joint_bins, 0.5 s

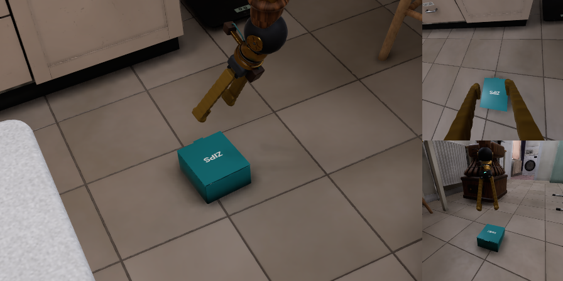R joints -31 75 99 0 -24 -166, 840 494 251, 43 26 -86, 32 -94 -12, 80. Camera -432 981 1416, 68 -25 -69, -42 -90 -9

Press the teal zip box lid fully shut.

done
